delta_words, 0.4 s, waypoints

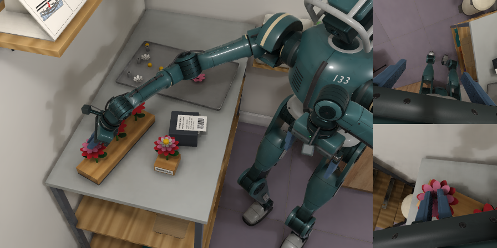R -333 1045 802, -59 80 -6, -11 -1 99, 12. L 307 797 561, 0 100 0, -69 0 73, 110. Base. Camera 1197, 0 76 65, 100 0 0

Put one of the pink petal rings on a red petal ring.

R down 9 tipaway 0 close 12 L right 0 B500500500
